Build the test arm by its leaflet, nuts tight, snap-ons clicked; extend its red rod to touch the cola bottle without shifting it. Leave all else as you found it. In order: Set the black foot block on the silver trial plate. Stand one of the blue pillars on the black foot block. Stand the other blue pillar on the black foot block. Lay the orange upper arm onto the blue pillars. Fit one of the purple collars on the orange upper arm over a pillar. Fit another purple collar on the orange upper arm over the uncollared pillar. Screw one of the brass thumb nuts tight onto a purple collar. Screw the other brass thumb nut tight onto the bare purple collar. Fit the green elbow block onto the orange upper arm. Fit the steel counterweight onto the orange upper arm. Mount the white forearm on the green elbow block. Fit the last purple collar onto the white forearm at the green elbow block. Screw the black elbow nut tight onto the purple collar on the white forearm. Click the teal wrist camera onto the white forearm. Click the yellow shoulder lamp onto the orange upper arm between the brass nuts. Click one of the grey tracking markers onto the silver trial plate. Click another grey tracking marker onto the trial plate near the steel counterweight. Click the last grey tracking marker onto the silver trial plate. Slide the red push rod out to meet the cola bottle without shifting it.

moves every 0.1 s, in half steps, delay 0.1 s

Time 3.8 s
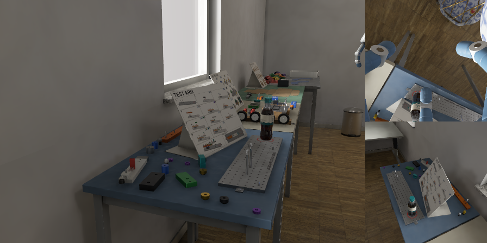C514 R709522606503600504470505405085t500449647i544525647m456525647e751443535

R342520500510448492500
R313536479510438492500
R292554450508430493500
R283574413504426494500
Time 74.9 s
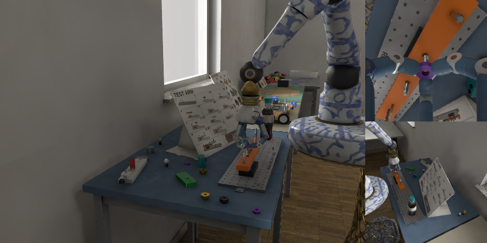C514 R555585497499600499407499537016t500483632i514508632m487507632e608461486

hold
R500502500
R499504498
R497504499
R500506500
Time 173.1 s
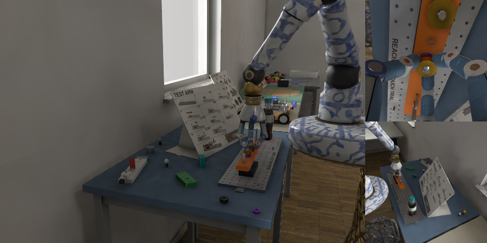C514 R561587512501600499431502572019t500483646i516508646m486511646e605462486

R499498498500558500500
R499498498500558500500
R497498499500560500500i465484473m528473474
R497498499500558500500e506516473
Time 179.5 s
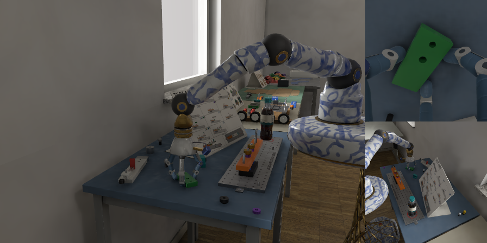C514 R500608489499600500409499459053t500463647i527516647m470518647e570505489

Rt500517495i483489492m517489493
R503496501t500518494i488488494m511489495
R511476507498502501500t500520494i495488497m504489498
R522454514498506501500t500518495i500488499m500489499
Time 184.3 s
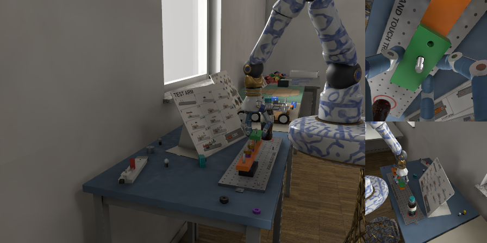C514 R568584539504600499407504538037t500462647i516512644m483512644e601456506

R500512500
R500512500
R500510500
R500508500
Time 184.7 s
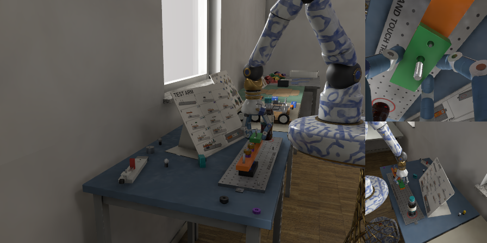C514 R568587539504600499407504538037t500462647i516512644m483512644e599458507

R500508500
R500508500
R500506500
hold
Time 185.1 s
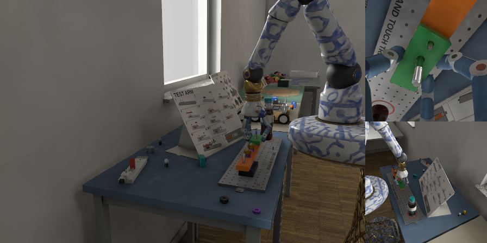C514 R568589539504600499407504538037t500462647i516512644m483512644e597459507

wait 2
Rt500511497i500496499m500496499
Rt500501500i499500500m501500500
Rt500499500i501500500m499500500
Rt500498500i502500500m498500500
Rt500498500i503500500m497500500
Rt500498500i504501500m496501500
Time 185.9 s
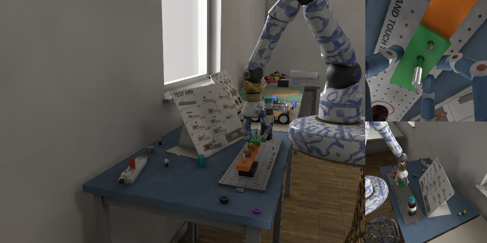C514 R568589539504600499407504538040t500459647i517514644m483514644e597459507

Rt500493500i515506502m485507502
Rt500494499i516506502m485506502
Rt500498499i513505502m487505502
Rt500502499i507503501
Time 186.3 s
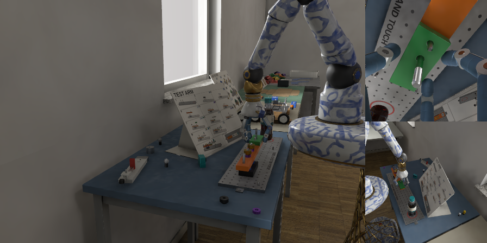C514 R568589539504600499407504538059t500454647i528518645m472518645e597459507

Rt500504500
R500498500t500504500
R500488500i501500500m499500500
R500472500t500502500
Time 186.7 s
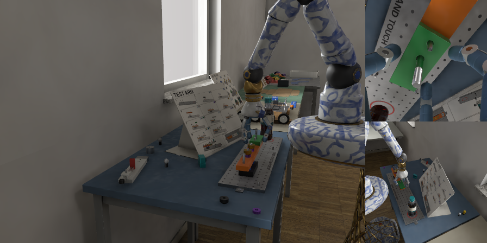C514 R568589539504600499407504538065t500458646i534520646m466520646e598458507

R500470500
hold
R498496501
hold
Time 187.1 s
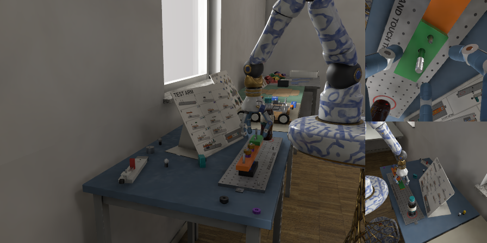C514 R568584539504600499407504538065t500459646i535520646m465520646e601456507

hold
R480494517500484500500t500505500i496498500m504498500
R457486536500466500500
R436478553500452500500t500505500e470514518
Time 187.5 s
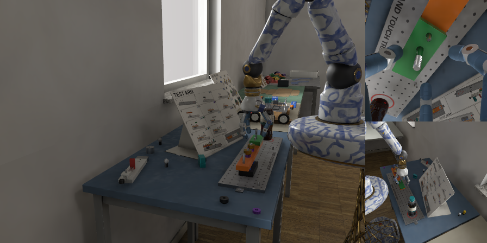C514 R565583541504600499405504530061t500461646i533519646m466519646e599457509

R422476562503446501500t500505500i496498500m504498500
R422488550503460501500t500502500i498498500
R431500532500478500500t500507498i491494498m509495498
R448508515500476500500t500501500i500499500m501499500
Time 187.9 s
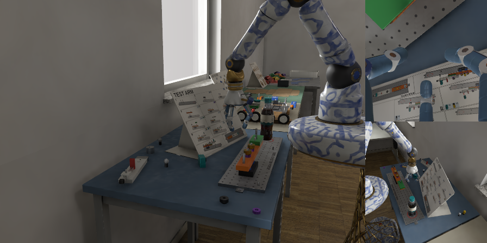C514 R549580553504600501400504498052t500466646i529517646m471517646e590462513

R468512505501470502500t500507498i493496498m507496498
R484508501501480502500t500498501i503502501m497502501
R496502499501492502500
hold
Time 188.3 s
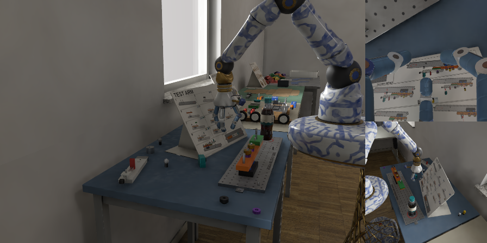C514 R542581554503600502402504481044t500470646i526515645m474515645e587464515

Rm498501501
B501501500
B505508500
B512520500
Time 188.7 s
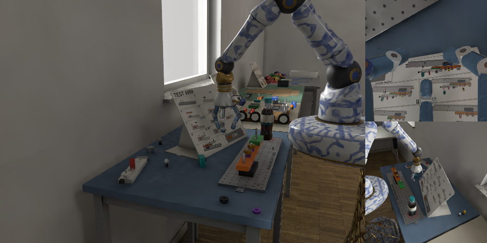C514 R542581554503600502402503481050t500467646i529516646m471517647e586464514

B519532500
B524541500
B526545500
B525543500
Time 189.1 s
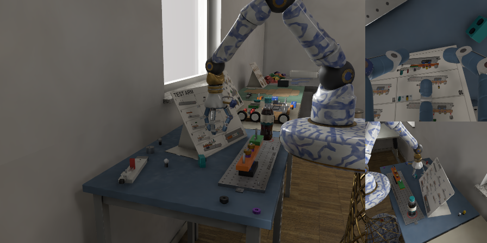C514 R530581545503600502402503481050t500467646i529516646m471517647e575464506

B522537499
B516527499
B508513500
R503498503
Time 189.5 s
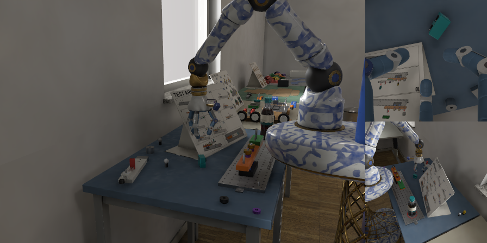C514 R514582533503600502402503481050t500467646i529516646m471517647e560464494

hold
hold
hold
hold
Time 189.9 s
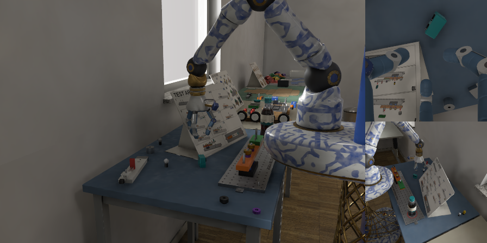C514 R514581533503600502402503481050t500467646i529516646m471517647e560464494

R475498508499470498500
R447498512501444496500
R420502512501450496500
R399506509500468500500
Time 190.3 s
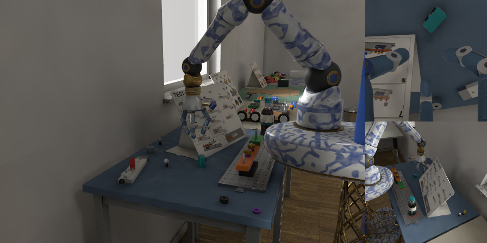C514 R509581535504600503408505461050t500467646i529516646m471517647e557466496

R388512506501484502500e443566511
R385516509501490504500e441578514
R389522527501478504500e445584536
R401528551501460502500e450590557
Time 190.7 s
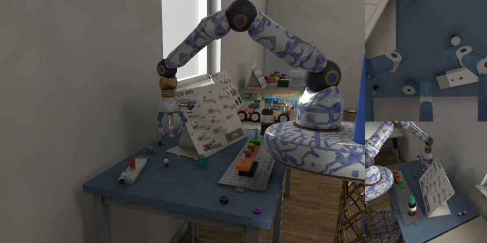C514 R485583537504600504416506446050t500467646i529516646m471517647e545481500

R423534577501440502500e462586574
R447536592500426500500e477580582
R464530586500430500500
R473526570502442499500
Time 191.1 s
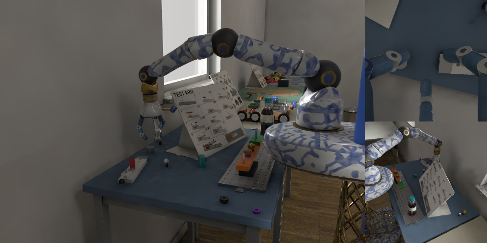C514 R467590555503600506451507413050t500467646i529516646m471517647e535505519

R481518551502458499500
R488512534503472501500
R493506517501486502500
hold
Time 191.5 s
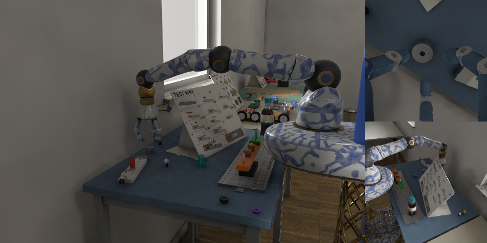C514 R464594565502600508477508403050t500467646i529516646m471517647e535513526

R501500502
hold
hold
hold
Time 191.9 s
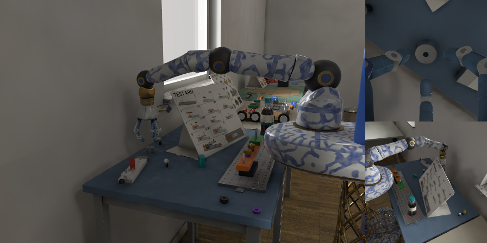C514 R464594566501600508478508403050t500467646i529516646m471517647e535514527

hold
R497500499
hold
hold
hold
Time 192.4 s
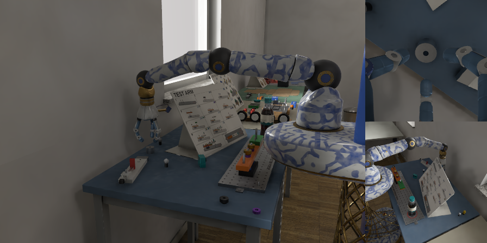C514 R463594566501600508478508403050t500467646i529516646m471517647e535514527

R499522503
R499544504
R499548504
R499538504
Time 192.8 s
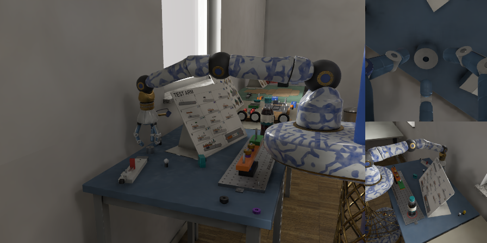C514 R463600566501600508478508403050t500467646i529516646m471517647e534518528

R499528503
R501520502
hold
R502502499500498500500
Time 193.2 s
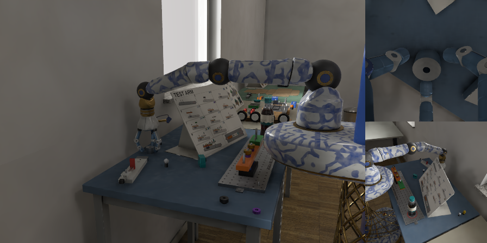C514 R463606567501600508478508403050t500467646i529516646m471517647e534524529

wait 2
Rt500502500i498499500m503498500
Rt500505500i496498500m505497500
hold
Rt500505500i496498500m505497500
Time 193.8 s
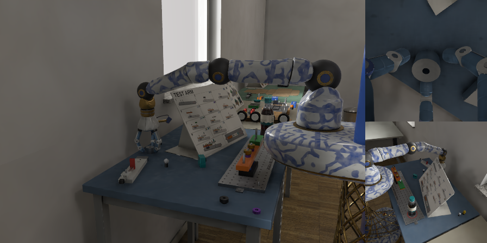C514 R463606567501600508479508403044t500470646i526515646m474515647e534523529

Rt500505500i497498500m505497500
Ri497498500m505497500
Rt500504500i497498500m501499499
R500500500t500504500i497498500m500500499
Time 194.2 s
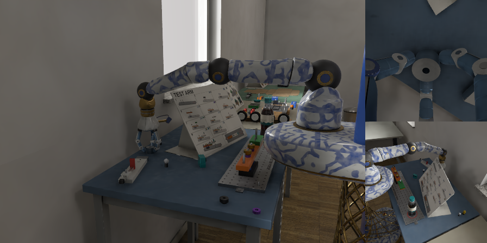C514 R463606567501600508479508403034t500476646i523513646m479512647e534523529

Rt500500501i497498500
Rt500499500i499500500
Rt500506497i493496497m508496497
Rt500513495i486492494m515491494
Rt500510496i489494495m511493495
Rt500510496i488493494m512493495
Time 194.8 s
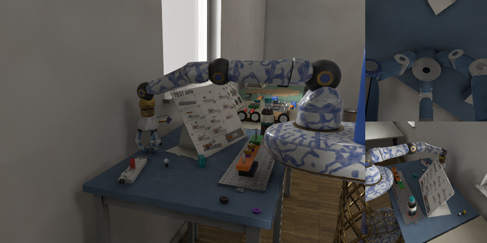C514 R463606567501600508479508403029t500478646i520512646m480511646e534524529

Rt500511495i487492493m513493494
Ri487492494
hold
R501496497t500510496
R506480485
R514464466500496500500
R526460434500492500500t500512495i485491492m515492493
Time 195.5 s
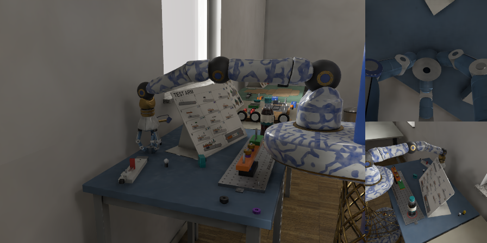C514 R464604564501600508479508403029t500478646i520512646m481511646e534515525

R540464406499490498500t500513494i483490491m517491492
R551464394501488497500t500515493i481489489m519490490
R560464395501486497500e531404418
R570468400499484498500e541410427
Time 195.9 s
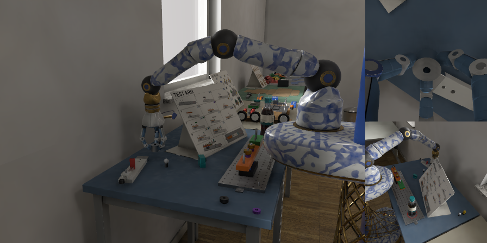C514 R471597547500600508487508401028t500479646i520512646m481511646e537497512

R581470409499482498500i481489490e550414441
R593472420499480498500e556416454
R603474429499480498500e561422462
R607476434499480496500
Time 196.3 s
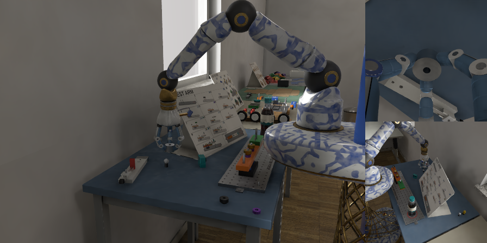C514 R489591526499600508500508400028t500479646i520512646m481511645e548477498

R605476435499478496500
R601472432499478498500
R600470428501478497500
R597468425501476497500
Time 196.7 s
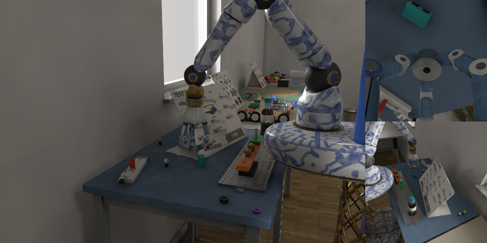C514 R512586511497600508517508402028t500479646i520512646m481511645e564461493

R594468424499476498500e583456478
R594466422499476498500
R590466423501476497500
R577472434501480496500
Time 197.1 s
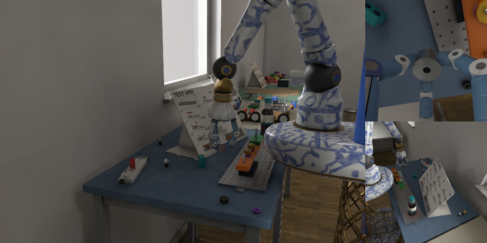C514 R533579494496600508535509407028t500479646i520512646m481511645e583451488

R559480448499484496500
R535496467499490498500
R520510483
R508510491499498498500
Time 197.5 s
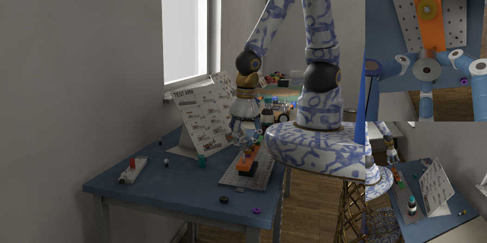C514 R547576482495600508546509412028t500479646i520512646m481511645e594447488

hold
hold
hold
hold
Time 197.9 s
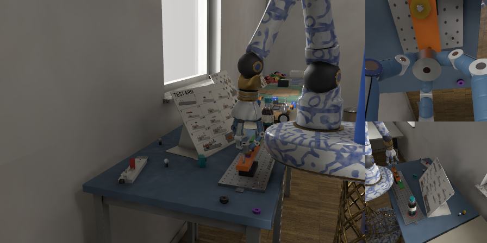C514 R548577481496600508547508412028t500479646i520512646m481511645e593447488

R500500500
R500502500498500501500
R500504500
R500504500
R500504500
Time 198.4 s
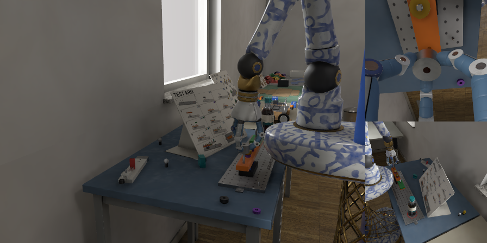C514 R547578481496600507547508412028t500479646i520512646m481511645e593447488

R500506500
R500508500
R500508500
R500508500
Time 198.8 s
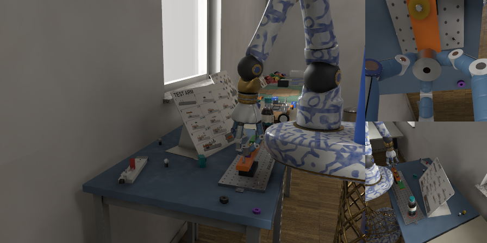C514 R548580481496600507547508412028t500479646i520511646m481511645e591448487

R500510500
R500510500
R500508500
R500508500
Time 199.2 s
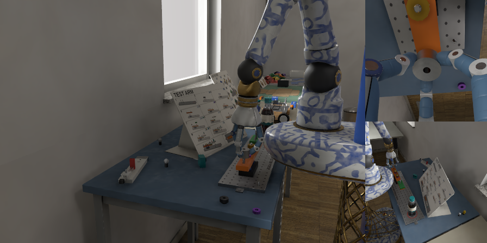C514 R548582481496600507547508412028t500479646i520511646m481511645e589449486

R500510500
R500510500t501514494i480490490m519491490
R500510500
R500510500
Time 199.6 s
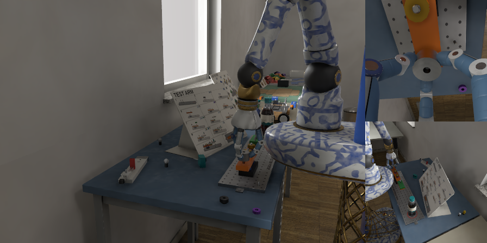C514 R548585481496600507547508412028t500479646i520511646m482511645e586450484

R498510501
R498508501
R499504498
hold
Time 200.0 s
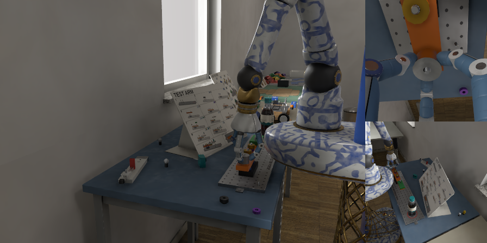C514 R547587481496600507547508412028t500479646i521512646m482512645e585451483

R500500500
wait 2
Rt501510496i484492493m514492493
Rt500504499i494497498m505497498
Rt500499500i501500500m499500500
Rt500499500i501501500m499501500
Rt500498500i501501500m499501500
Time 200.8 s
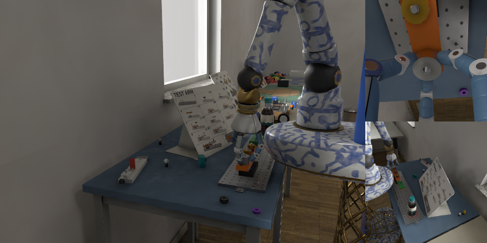C514 R547587481496600507547508412030t500478646i522512646m481512646e584451483

Ri501501500m498501500
Rt500494500i504503500m495503500
Rt500488500i509506500m490506501
Rt500483500i514508500m486508501
Rt500482500i516509500m483509500
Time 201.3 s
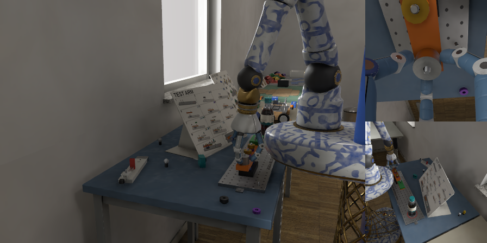C514 R547587481496600507547508412043t500471647i526515647m476515646e584451483

Rt500484500i514508500m485508500
hold
hold
hold
